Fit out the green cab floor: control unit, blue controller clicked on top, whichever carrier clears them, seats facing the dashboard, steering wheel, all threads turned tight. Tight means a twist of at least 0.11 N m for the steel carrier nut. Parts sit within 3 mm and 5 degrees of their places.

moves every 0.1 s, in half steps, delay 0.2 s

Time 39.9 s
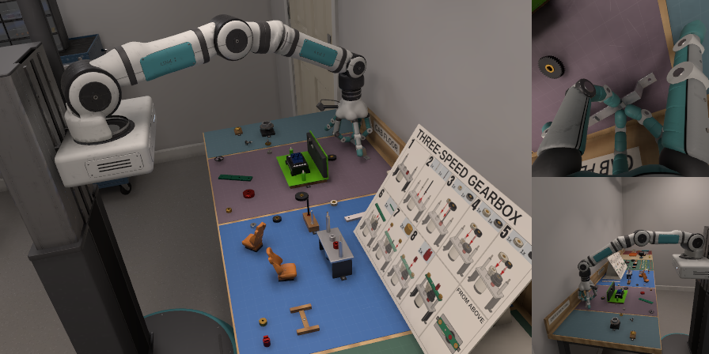C531 R555672580500600500594500534013t500485632i607465634m508512632r492512632l390464632e471568537

Ri499500500r500498499l504501503
hold
Ri500500499l500500499
R497494499i496501503
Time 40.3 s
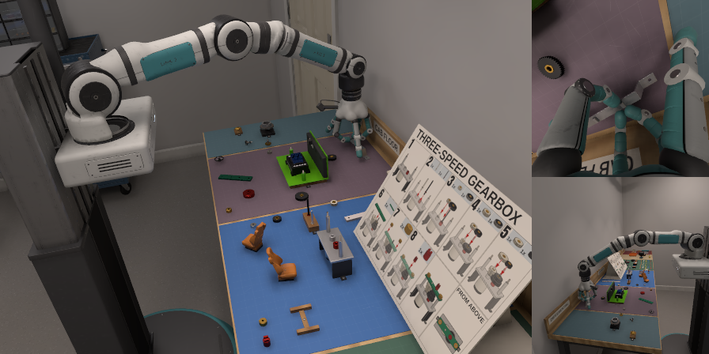C531 R555672580500600500594500534013t500485632i603466637m508512632r492512632l398467638e471568537

R501472497i494502504r500497499
R500446496
R485428482500502500500
R464424467500506500500
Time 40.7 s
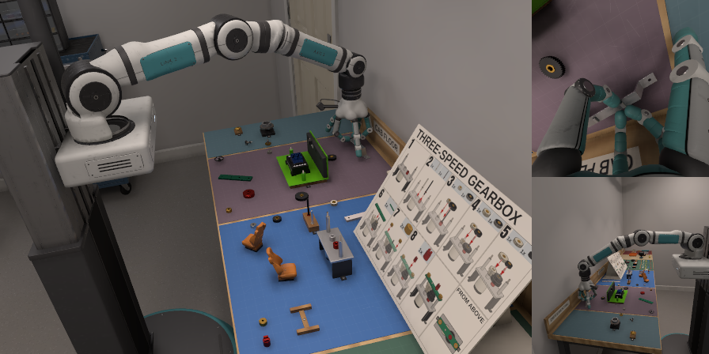C531 R555668580500600500594500534013t500485632i599468640m508512632r492512633l401468640e470564536

R447424458500508500500i499501501m500497498l496499497
R432436453500508500500
R422448449500508500500
R409460443498510501500
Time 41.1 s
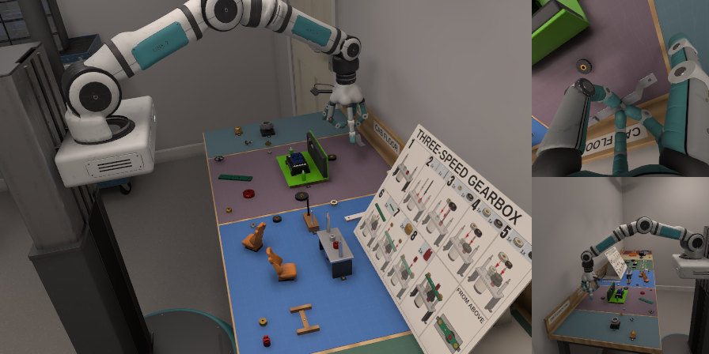C531 R545651572501600501596499529013t500485632i597469641m508512632r492512633l401468640e463539532

R396470437499510503500
R390488438501510502500
R391508440501510502500
R403532450499508503500
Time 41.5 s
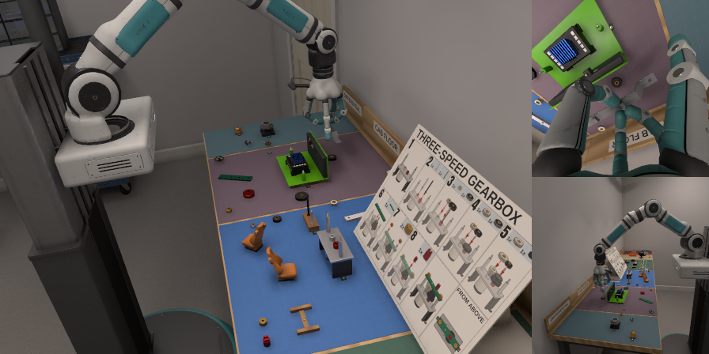C531 R524645560501600501597499522013t500485632i597469642m508512632r492512633l400468640e451519525

R429552466498506501500
R459556482498504501500
R482546492
R494528496
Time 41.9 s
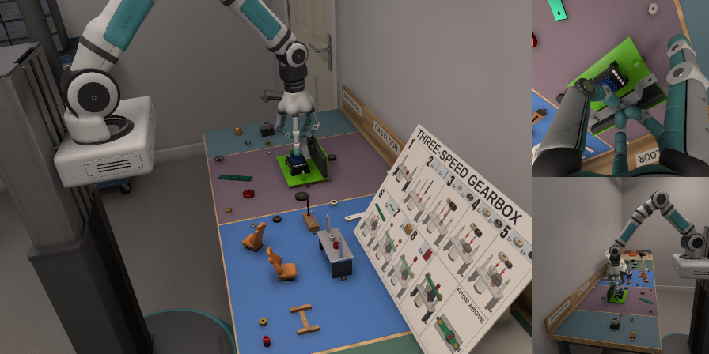C531 R508653553501600500598499518013t500485632i597469642m508512632r492512633l400468640e447515523

R497510497
Rr499497499
hold
hold
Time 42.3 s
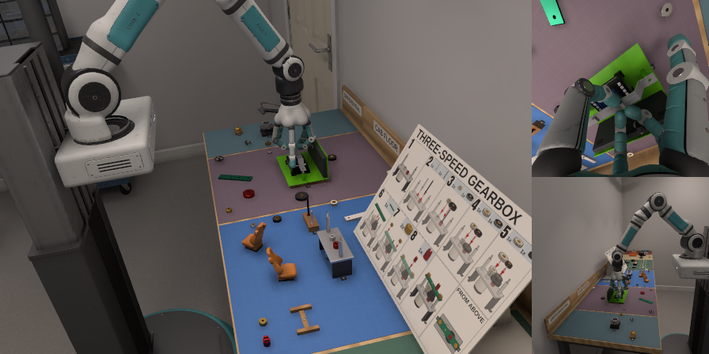C531 R507659552500600500598500517013t500485632i597469642m508512632r492512633l400468640e449517524

R499500498
R499502496
R499504496
R499506498m501497499r498497499
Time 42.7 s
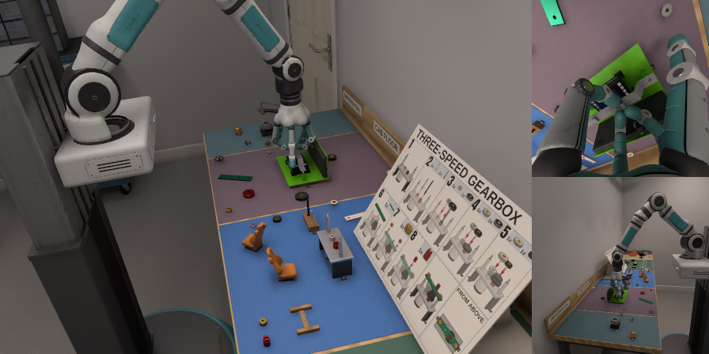C531 R507659552500600500598500517013t500485632i597469642m508512632r492512633l400468640e449517524

R499506498
R497506499
R497506499
R499506496
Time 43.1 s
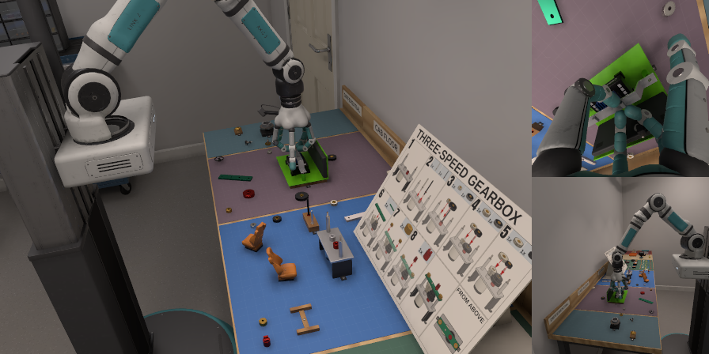C531 R507661552500600500598500517013t500485632i597469642m509512632r492511633l400468640e450518525

R499504496
hold
hold
Rt500502499m501498499r499499500l498499499
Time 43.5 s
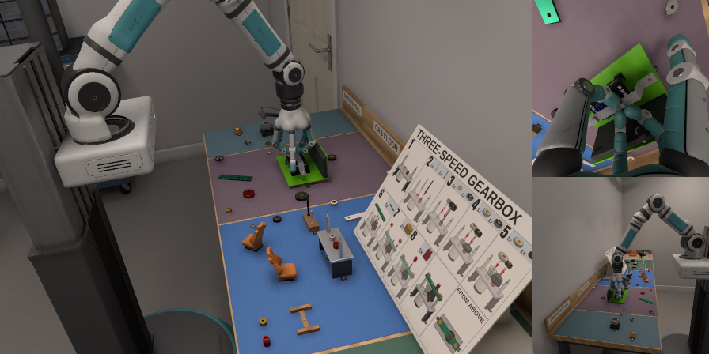C531 R507662552500600500598500517013t500485632i597469642m509512632r492511633l400468640e451518525

Rt500499500m500499500r500499500l499500500
Rm500501500r500501500
Rm501501500r499501500
Rt500499500m501502500r499502500
Rt500498500m502502500r498502500
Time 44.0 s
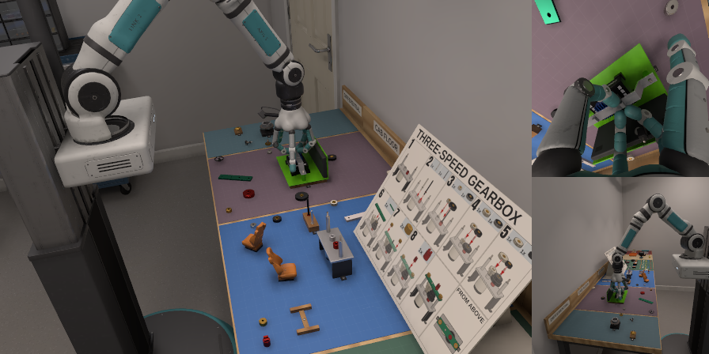C531 R507662552500600500598500517014t500484632i597469642m509512632r492512632l400468640e451518525

Rt500495500m503504500r497504500
Rt500496500i505498497l495498496
Ri511496493l494498496
Ri511496492l490496492
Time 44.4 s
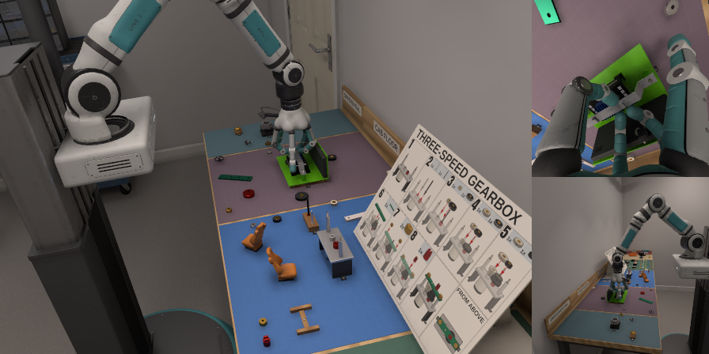C531 R507662552500600500598500517022t500480632i597469641m511515632r489515632l401468641e451519525

R499484498i509497493l492497493
R499460498i507498494
R497442499i505498495l494498494
R497432499
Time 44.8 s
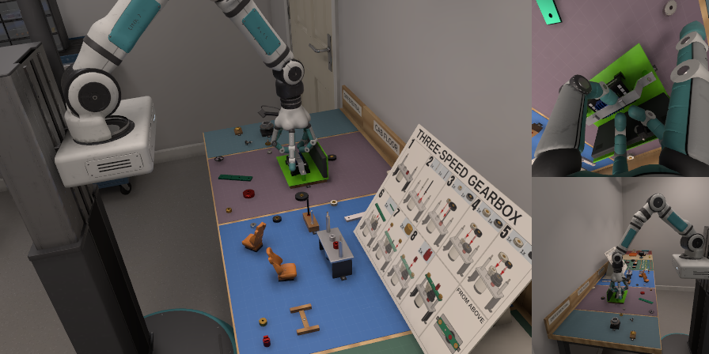C531 R507659552500600500598500517025t500480632i609465633m512517632r488516632l393465634e449516524

R497438497i502499498
R499452496l498499498
R499472498i501500499
R499488498
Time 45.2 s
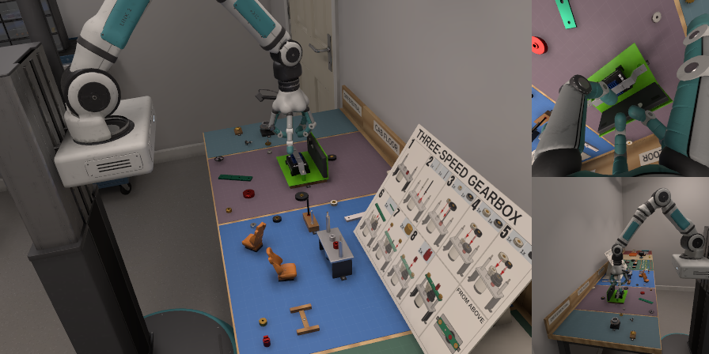C531 R507646552501600500598499517025t500480632i612463629m512517632r488516632l388464629e443510521

R499496498l499500500
hold
hold
Rt500497503m502502503r498503503
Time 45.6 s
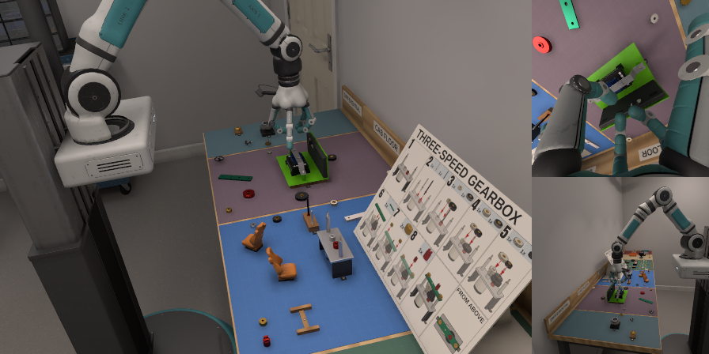C531 R507645552500600500598500517025t500480632i613464629m512517632r488516632l387463629e442510521

Rt500482512m510514512r489514512
Rt500459518m525535518r475535518
Rt500444513m533545513r467545513
Rt500450503m530541503r470541503
Rt500467496m520528496r479528496
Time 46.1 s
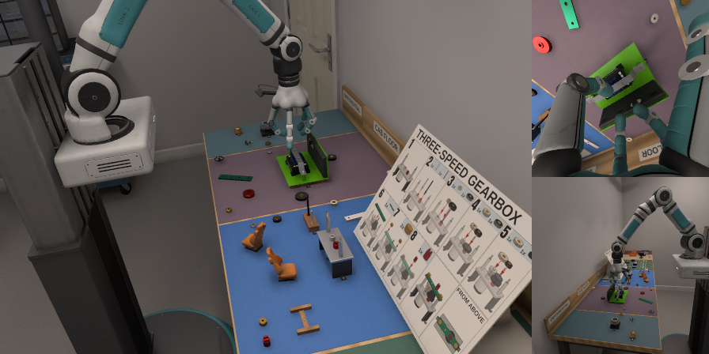C531 R507645552500600500598500517076t500453648i613464629m526537648r473537648l387463629e442510521

hold
hold
hold
Rm501501500r500501500
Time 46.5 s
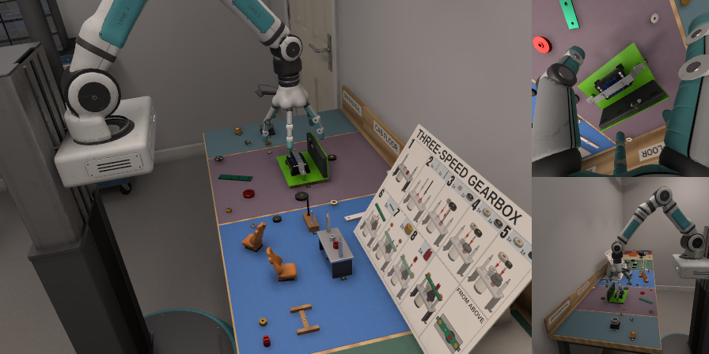C531 R507645552500600500598500517158t500411647i613464629m552571647r448571647l387463629e442510521

Rt500502500m500499500r501499500
R493484505t500509500m497496500r503496500
R485466517t500512500m495493500r505493500
R467470541500502500500t500512500m494492500r506492500
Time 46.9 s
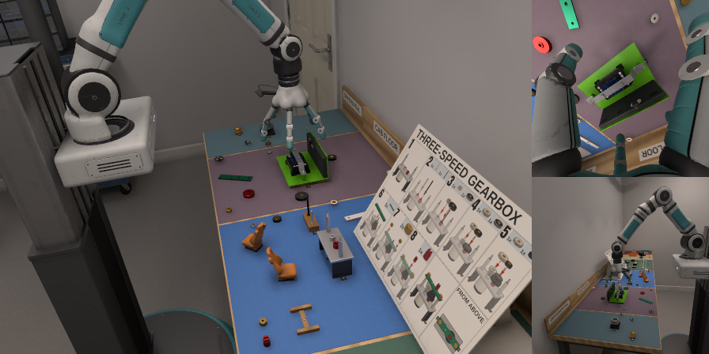C531 R507644552500600500598500517158t500413646i613464629m552571647r448571647l387463629e441509521

R448492570500504500500t500508500m494492500r506492500
R437522585500504500500t500506500m494491500r506492500
R437546585503506501500t500505500m494491500r506491500
R446564570503506501500t500505500m493491500r507491500
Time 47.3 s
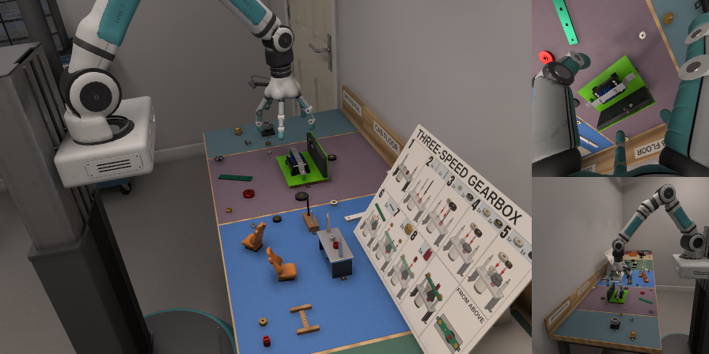C531 R499641564501600500599499516137t500425647i613464629m545562647r455562647l387463629e436508526

R459574555t500505500m493491500r507491500
R471574537502504499500t500506500m493491500r507491500
R481566522t500507500m493491500r507491500
R488552509503502501500t500508500m493490500r507490500
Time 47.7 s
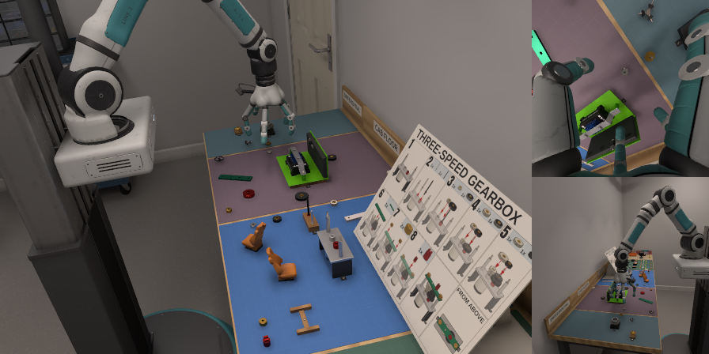C531 R489656578500600500599500512116t500431647i613464629m537552647r462552647l387463629e439516537

R494536502t500508500m493490500r507490500
R499520498t500508500m493490500r507490500
Rt500508500m493490500r507490500
Rt500509500m493490500r507490500
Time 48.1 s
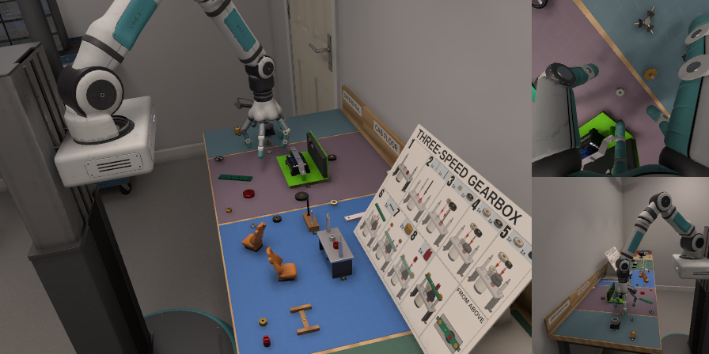C531 R487667581500600501599500511088t500442647i613464629m529539647r471540647l387463629e443521541

Rt500510500m493490500r507490500
Rt500511500m493490500r507490500
Rt500511500m493490500r507490500
Rt500512500m493490500r507490500
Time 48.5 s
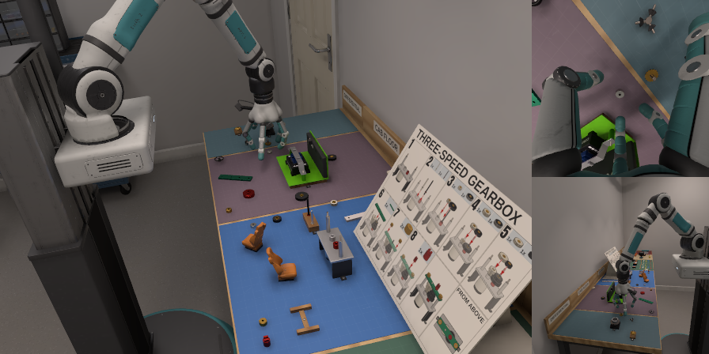C531 R487667581500600501599500511062t500453647i613464629m521528647r479529647l387463629e443521541

Rt500512500r507491500
Rt500512500m496495499r504495499
Rt500511500m497496499r503496499
Rt500511500
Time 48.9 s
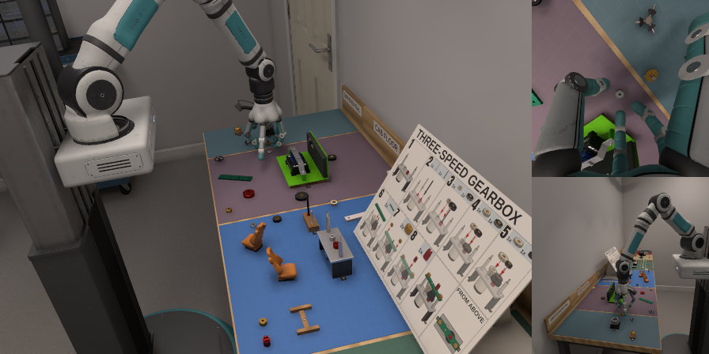C531 R487667581500600501599500511039t500466647i613464629m514520647r486519647l387463629e443521541

Rt500504498i499500501m497496498r503495498
Rt500499500i500499500m500500501r500500501
Rt500502500i501500500m500500501r500500501
Rt500505498i499500501m498497498r502497498l501500501
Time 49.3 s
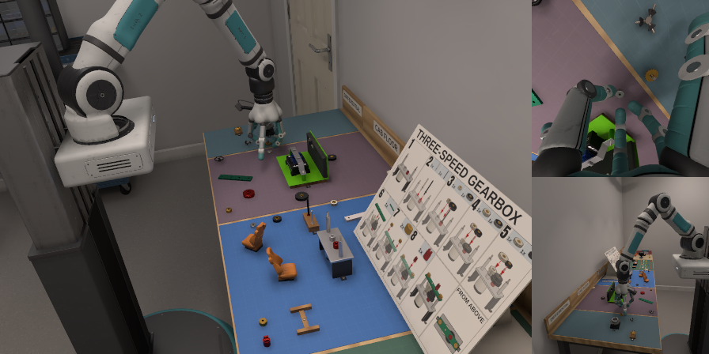C531 R487667581500600501599500511026t500476646i612463629m511516646r489515646l387463629e443521541

Rt500515493i494502505m493490493r507490493l504501503
Rt500501501i499500501m500501500r500501500l500500499
Rt500498501m501501501r499502501l499500499
Rt500499501i503499497m500500501r500501501l502501502
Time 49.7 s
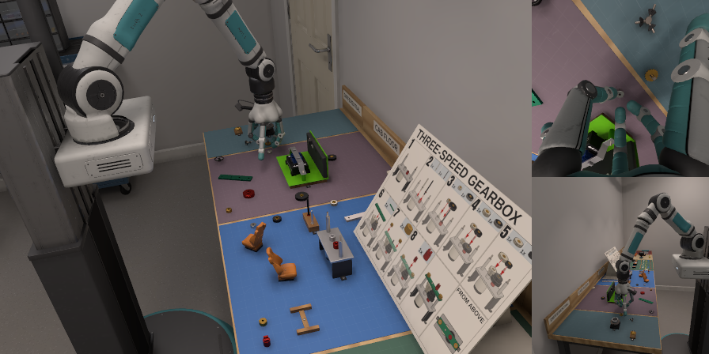C531 R487667581500600501599500511013t500484642i608465633m508511643r492511643l389464631e443521541

Rt500498501i503499497m502502501r498503501l499500499
Rt500499502m502503502r498503502l499500499
hold
R497500499499478498500
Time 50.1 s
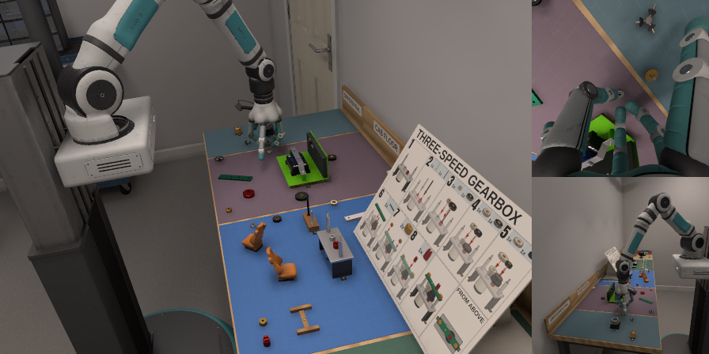C531 R487667581500600501599500511019t500481645i611464631m510513645r490514645l389464631e443521541

R497504499499444498500i501500499
R497508497500420500500
R499508498500412500500
R499506498499412498500
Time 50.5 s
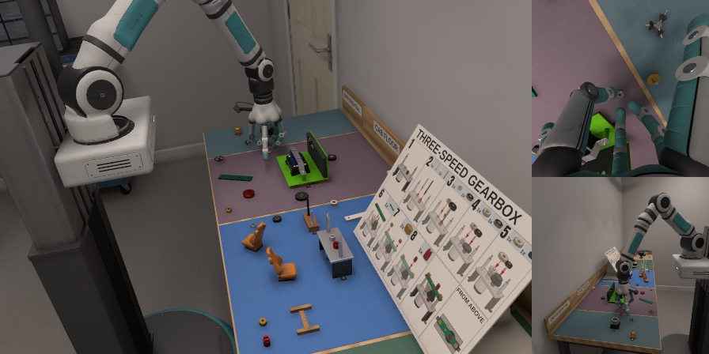C531 R487668581500600500589500545025t500480647i612463629m512516647r488516647l387464629e443522542

R499506498499414498500
R502510499500428500500l500503501
R512518504502448499500t500501500m499499500r500499500l494515501
R519518510504466500500t500504500m497496500r502496500l489518498
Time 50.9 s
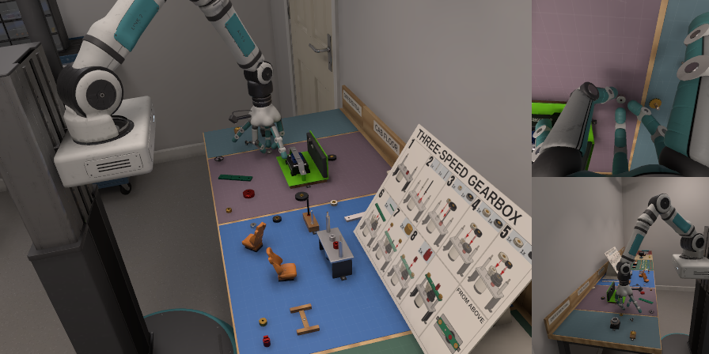C531 R485669580501600498557501582025t500480647i613463629m512516647r488517647l395447629e443522543

R521514511t500505500m497495500r502497501l483517494
R521510511t500506500m497495500l480516492
Rt500506500m496495500r496506504
Rt500506500m496495500r494509505
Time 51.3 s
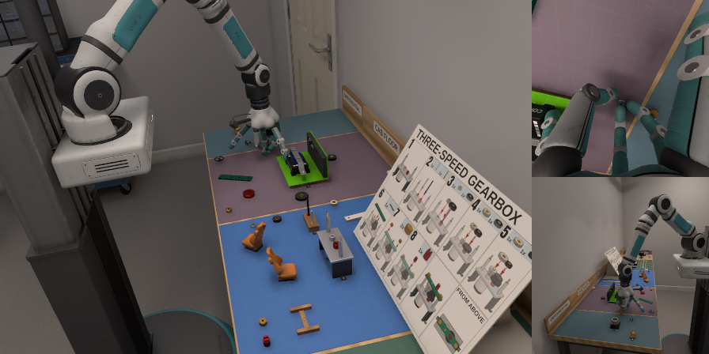C531 R486672580502600499546501589012t500484647i613463629m510513647r495507642l401455636e444524543

Rt500506500m499499499
Rt500506499
Rt500502498m497495497r497505504
Rt500504497i496501504m495492497r498503503l492510498
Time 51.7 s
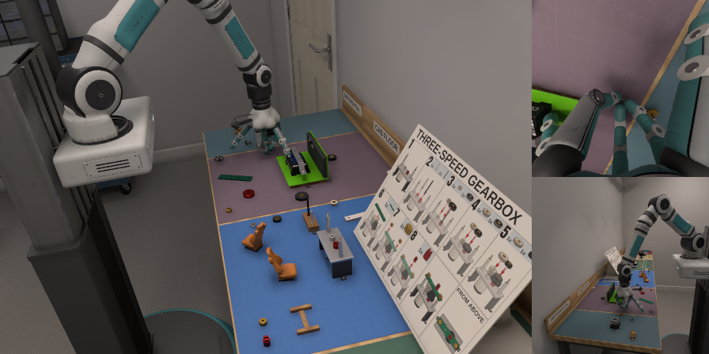C531 R485672580501600499544500590007t500491647i613463629m508512648r494508642l400454636e444524543

Ri494502505l496512501
Ri494502505l498513502
Ri494502505l497512501
Ri494502505l496511500
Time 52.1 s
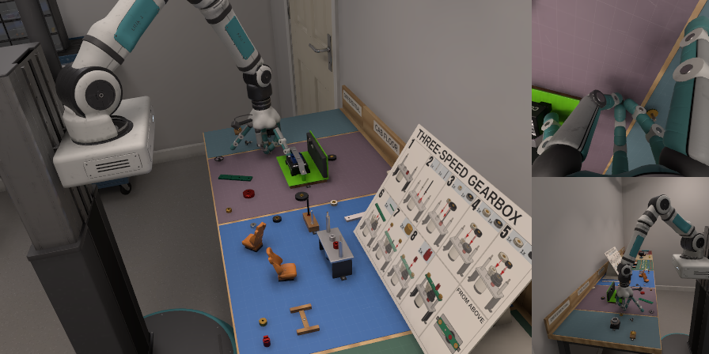C531 R486672580501600499544500590003t500492645i608465634m507509648r494507642l404456639e444524543

Ri494502505l496511500
hold
R503502503501508502500
R497496503501534502500
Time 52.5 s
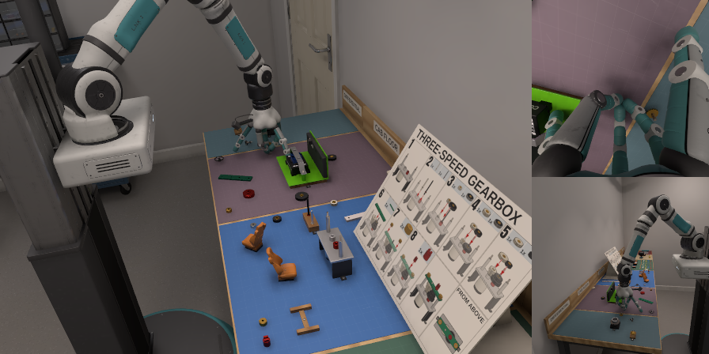C531 R486671580501600499544500590003t500493645i602467639m507509648r494507642l407457640e444524543

R493494503501556504500l497507500
R492494501501570502500i500500499r500502501
R496494500502578499500
R499496496502580499500t500498502i512496490m498499500r499502502l485496489
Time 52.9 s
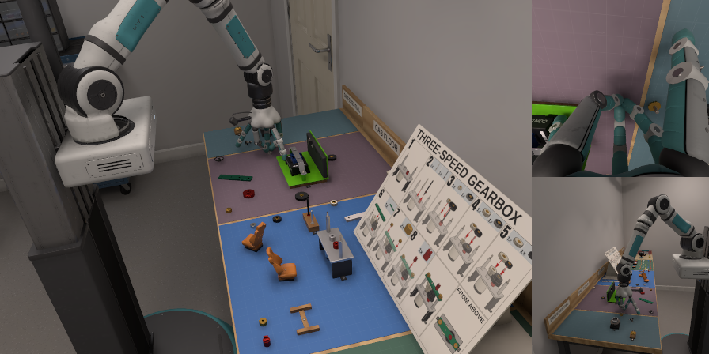C531 R485671581500600499574500567003t500494645i600467639m506506646r492510645l403468640e443523543

R500498494500574500500t500502502i513496490m496496503r501500502
R500502494500564500500t500501502i509497493r502499502l488497491
R500502496500542500500t500493500i504499496m503505499r500501501l494498495
R498504494501518502500t500489499m509515498r497505500
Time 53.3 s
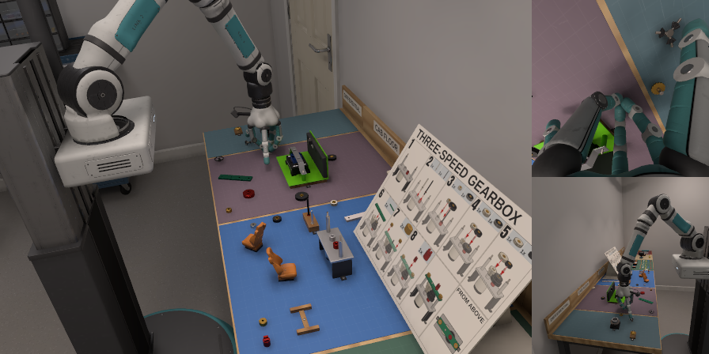C531 R485670581501600500598499518003t500493648i611464630m505505650r492510646l390464631e443523543

R499504496t500488499m510518494r495507500
R499502496500500500500m508515496r495507501
Rt500496500m503505499r494507502
Rm500499502r494507503
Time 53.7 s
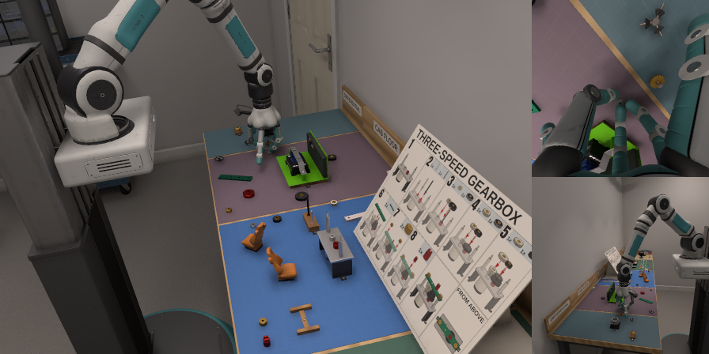C531 R486671580500600500600500510022t500481647i612464629m512518645r491513645l387463629e443523543

R499496498r495507503
R500490500r496505502
R503482503r500500501
R503478503m499499500r502497499
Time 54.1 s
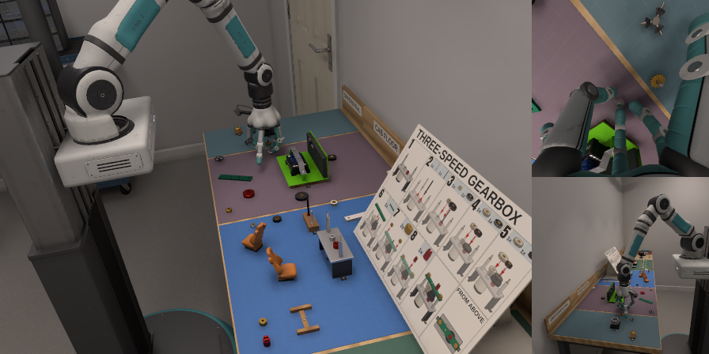C531 R486670580500600500600500510029t500479647i612464629m513517647r486520647l387463629e443523542

R503482501
hold
R499496498
hold
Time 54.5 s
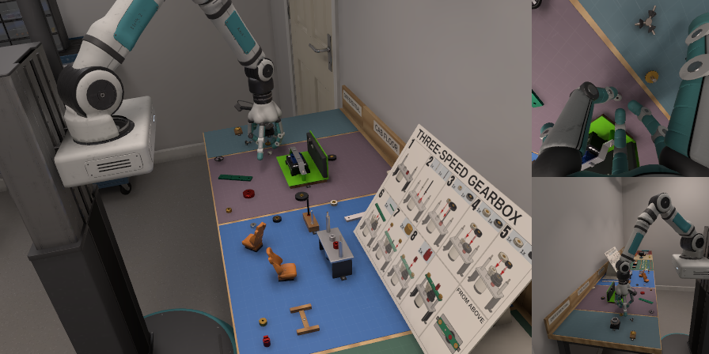C531 R487667581500600500600500510026t500479647i612464629m512517647r487517647l387463629e442521542

hold
R503510490
R504520483502502499500
R503524486502504499500
R500522494
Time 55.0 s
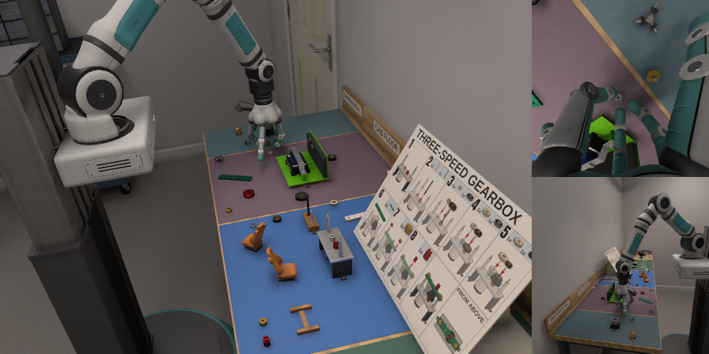C531 R487670579500600500600500509026t500479647i612464629m512516647r487517647l387463629e444522542

R499514498
hold
hold
Rt500504500m498497500r502497500
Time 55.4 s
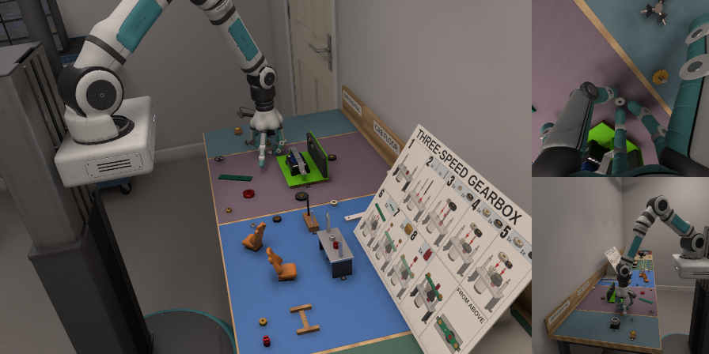C531 R487672579500600500600500508025t500479647i612464629m512516647r487517647l387463629e445524542

Rt500505500m497496500r503496500
Rt500505500
Rt500505500m497495500r503496500
Rt500505500m497495500r503496500
Rt500505500m497495500r503496500
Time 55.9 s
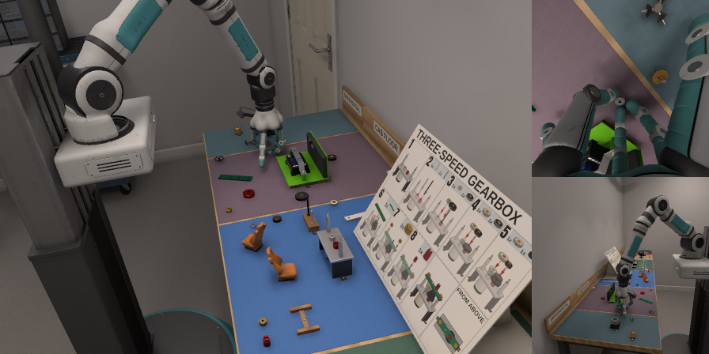C531 R488672579500600500600500508016t500485647i612464629m509513647r490513647l387463629e445524542

R497500497t500502499m499498499r501499499
Rt500505497i499500501m497496497r503497497l502501502
Rt500505496i497501503r503496497l505501504
Ri496501504l506502506
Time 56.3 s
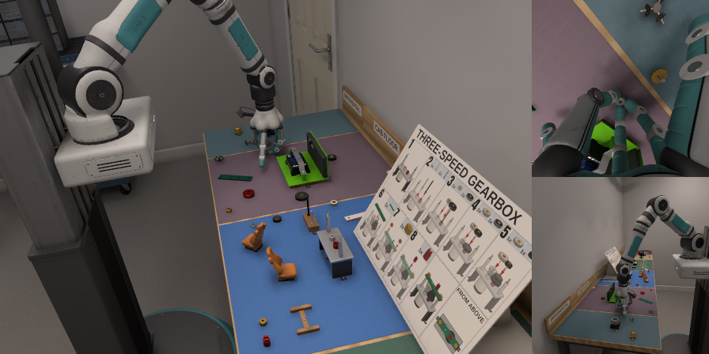C531 R488672579501600501600499508013t500486647i612464629m509512648r491512647l387463629e445524542

Ri494502505r502497498l506502505
Ri494502505l506502505
Ri494502505l506502504
R500484496500498500500t500504498i494502504l505502504
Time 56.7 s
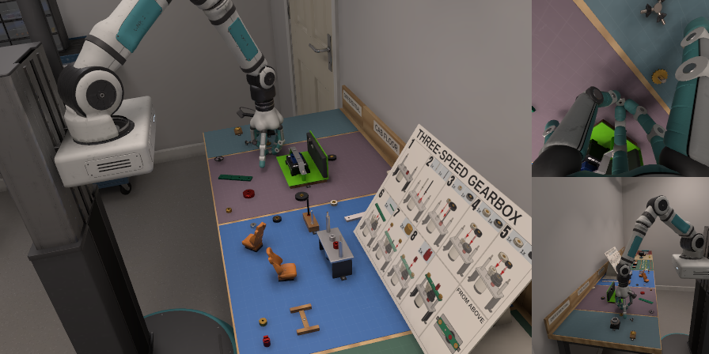C531 R487672579501600500600499508012t500487646i607465634m508511647r491512647l394466635e445524542

R503458492500496500500i494502504r503497498l504501503
R524436480500490500500i494502504m497496497l504501503
R553430456500482500500l502501501
R571442440500480500500
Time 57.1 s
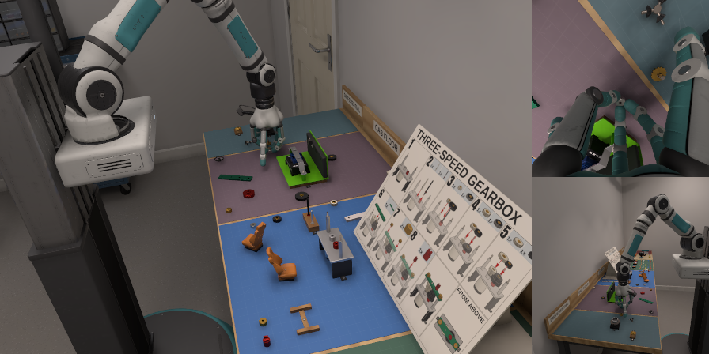C531 R488667578501600500599499511012t500487646i601467638m508511647r491512647l399467639e443520539

R570458443500482500500
R550484459498488501500l502500501
R524512478498494501500
R506520493
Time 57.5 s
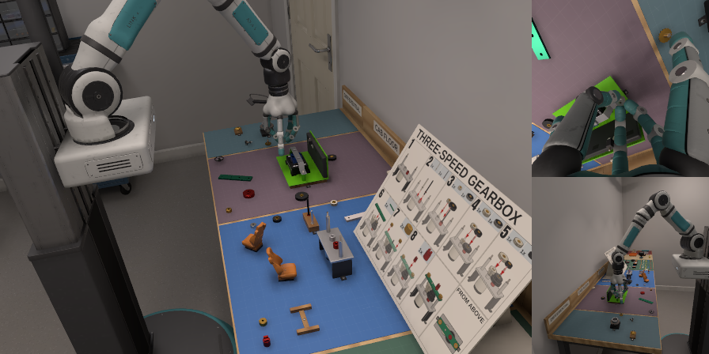C531 R503656566500600500597500525012t500486646i598468640m508511647r491512647l401468640e446517530

R499510498
hold
hold
R499498498
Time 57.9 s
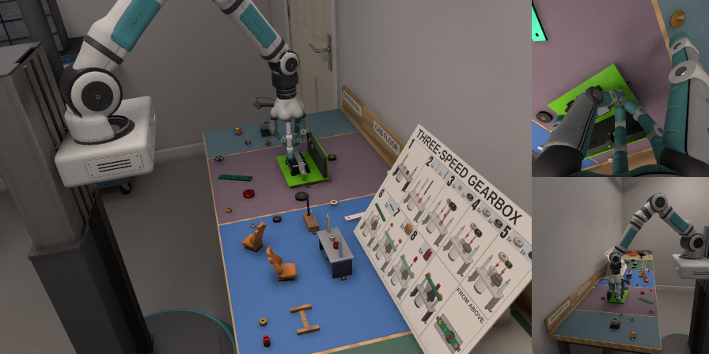C531 R504659566500600500597500525012t500486646i598468640m508511647r491512647l402468641e448519531

hold
hold
R499502498
R499506498
R499508498
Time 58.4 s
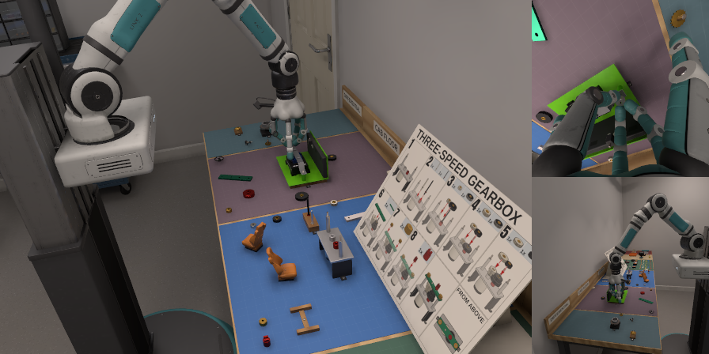C531 R504660566500600500597500525012t500486646i598468640m508511647r491512647l402468641e448519531

R497506499
R497506497
R497506497
hold
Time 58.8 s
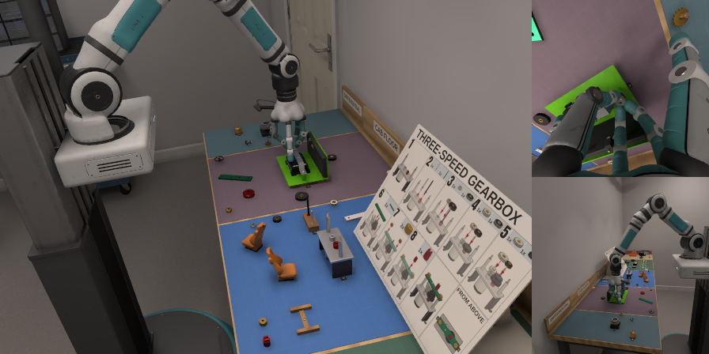C531 R504661566500600500597500525012t500486646i598468640m508511647r491512647l402468641e449520531

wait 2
Rt500502499m499498499r501498499
Rt500499500m500499500r500499500
Rm500501500r500501500
Rm501501500r500501500
Rt500499500m501501500r499502500
Rm501501500
R499498498t500495500m502504500r497504500
Ri503499498m502504500r498503500l497499498
Rt500497500i509497494m502503500l491497494
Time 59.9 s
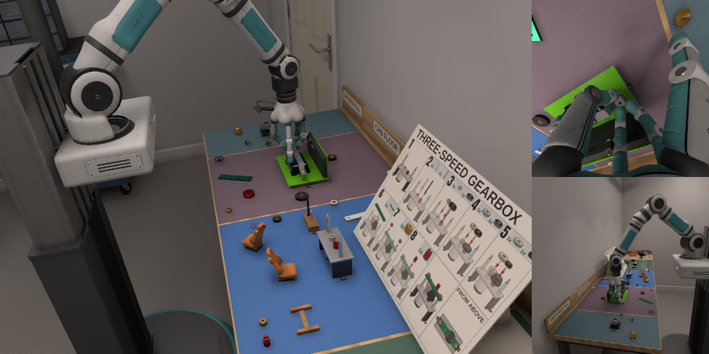C531 R504662566500600500597500525017t500483647i598468640m509513647r490514647l402468641e449521532

Ri511496492l489497492
R499494498i510497492l489497492
R499484498i507498494l493498494
R497480499495482498500t500504500i505498495m498497500r502497500l495498495
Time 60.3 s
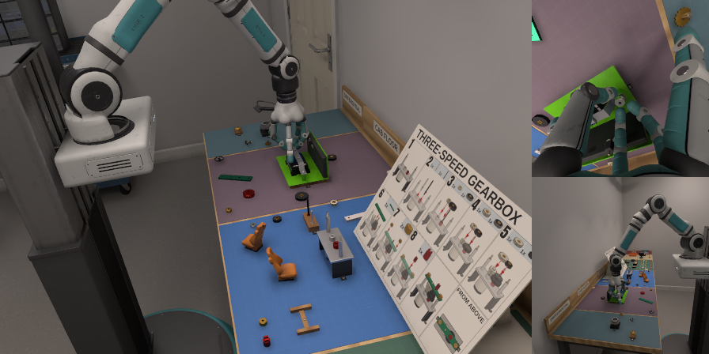C531 R504662566500600500597500525024t500480647i606465635m511516647r488516647l394465635e449520532

R497482499485452495500t500506500m497496500r503496500l497499497
R498488501478430493500m497496500r503496500
R498498501474424495500t500503499i501500500m499498499r501498499
R498510501478442498500t500506496i499501502m497495497r504495497l502501502
